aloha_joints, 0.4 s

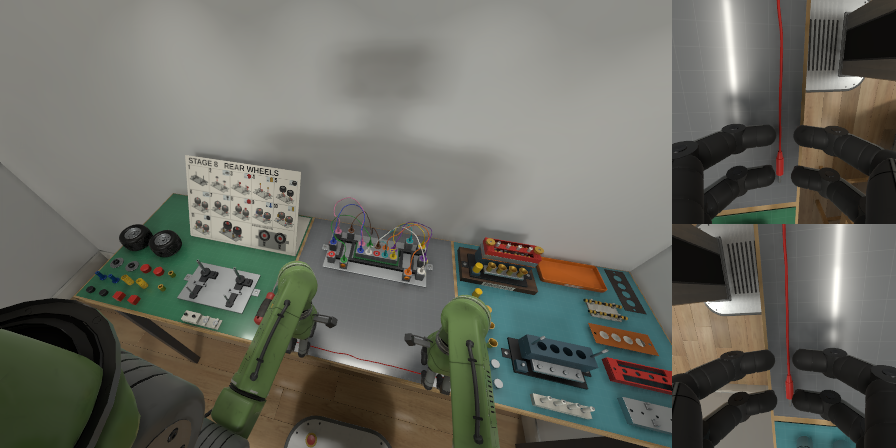R joints -2 -47 68 80 55 -140 59, 319 -184 892, -15 1 -99, 99 -4 -15, 13, tips 18 -14 131, 18 14 130, -18 14 130, -18 -14 130. L joints -9 -44 66 79 56 -141 62, 327 155 892, -14 0 -99, -99 3 14, 12, tips 19 14 131, 18 -14 131, -18 -14 131, -18 14 131. Torso joints 793. Base. Camera 108 16 1638, 65 14 -75, 21 -98 0
[-0.154, -0.772, 1.156, 1.386, 0.975, -2.463, 1.082, 0.10, 0.019, 0.014, 0.131, 0.018, -0.014, 0.131, -0.018, -0.014, 0.131, -0.018, 0.014, 0.131, -0.041, -0.827, 1.181, 1.402, 0.958, -2.443, 1.030, 0.10, 0.018, -0.014, 0.131, 0.018, 0.014, 0.130, -0.018, 0.014, 0.130, -0.018, -0.014, 0.130, 0.793, 0.000, 0.000, 0.000]

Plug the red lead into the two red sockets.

[-0.159, -0.733, 1.059, 1.398, 0.899, -2.361, 1.011, 0.10, 0.019, 0.014, 0.131, 0.018, -0.014, 0.131, -0.018, -0.015, 0.130, -0.018, 0.014, 0.131, -0.041, -0.782, 1.083, 1.407, 0.888, -2.350, 0.942, 0.10, 0.018, -0.014, 0.130, 0.018, 0.014, 0.130, -0.018, 0.014, 0.131, -0.018, -0.014, 0.130, 0.793, 0.000, 0.000, 0.000]
